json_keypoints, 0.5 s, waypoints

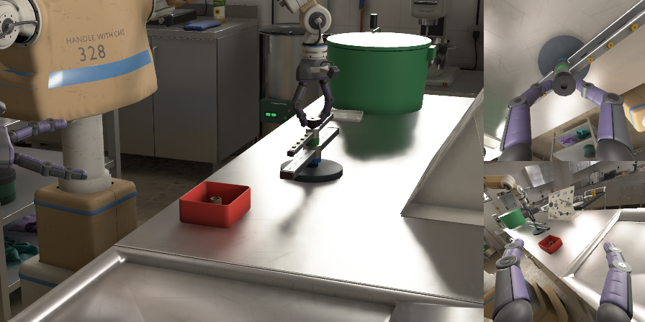R 371 -462 223, 56 82 -14, 75 -57 -34, 126, tips 0 -74 146, 0 74 147. L 487 253 132, 0 0 -100, -46 -89 0, 31, tips 0 24 145, 0 -24 146. Base. Camera 1250 -1435 585, -47 83 -29, 87 49 0
{"right": {"points": [304.1, -560.4, 239.8, 316.3, -420.7, 248.1, 425.7, -503.7, 198.3], "thumb": [0.0, -74.4, 146.1], "index": [0.0, 73.6, 146.7]}, "left": {"points": [487.1, 253.1, 252.4, 475.2, 230.8, 132.3, 498.5, 276.0, 132.4], "thumb": [0.0, 23.6, 145.2], "index": [0.0, -23.9, 145.6]}, "base": [0.0, 0.0, 0.000]}

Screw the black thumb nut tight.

{"right": {"points": [304.1, -560.4, 239.9, 316.4, -420.7, 248.0, 425.8, -503.8, 198.3]}, "left": {"points": [487.1, 253.8, 252.2, 472.5, 226.8, 132.2, 501.3, 280.7, 132.1], "thumb": [0.0, 29.9, 145.3], "index": [0.0, -29.3, 145.9]}, "base": [0.0, -0.1, 0.000]}
